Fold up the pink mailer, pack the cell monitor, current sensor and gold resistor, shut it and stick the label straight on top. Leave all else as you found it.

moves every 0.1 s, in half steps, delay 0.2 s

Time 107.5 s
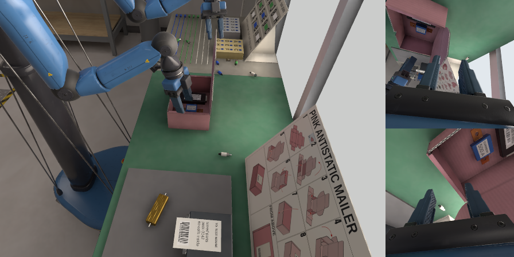C546 R495652420524597499551488585055e406622412 L526627499511577437599499516037e445610525

R477508392509554503500
R475508393509552503500
R473510393509552505500
R473512393509554505500
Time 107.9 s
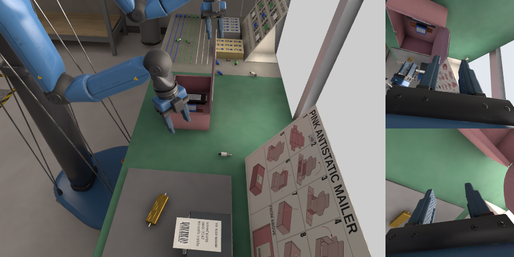C546 R491653396522597498581483557055e403622408 L525627500511577437599499516037e445610525

R475510395509554505500
R475510395509552505500
R473510393509552505500
R473510393507554505500
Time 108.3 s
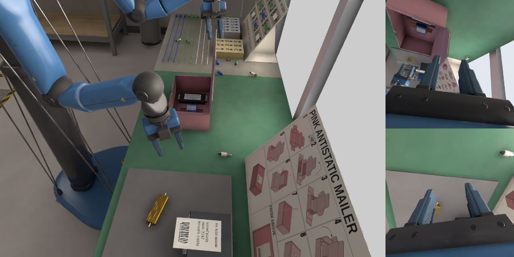C546 R485655372518598498597483519055e405622404 L525627500511577437599499516037e445610525

R475508395507554505500
R475510395509552505500
R476508401509548505500
R485504440505530503500
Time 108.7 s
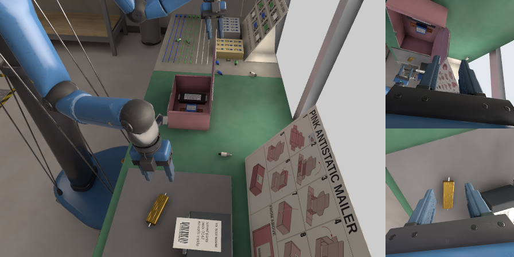C546 R479657349514599499596486477055e409620396 L525627500511577437599499516037e445610525

R495500481
hold
R500498502
hold
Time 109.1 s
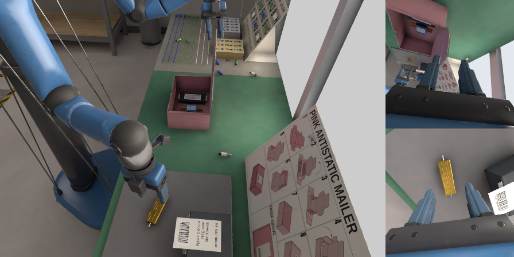C546 R477658341512599499593489464055e411619392 L526627499511577437599499516037e445610525

hold
hold
R502500500
R502500500
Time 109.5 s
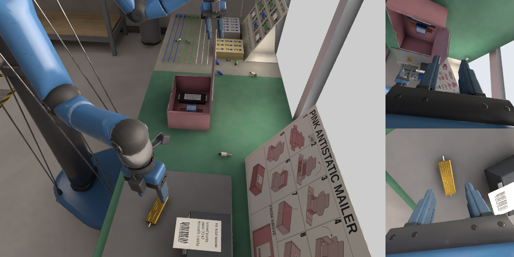C546 R477658341512599499593488465055e411619393 L525627500511577437599499516037e445610525

hold
hold
R500518500500502502500
R498540500501502506500
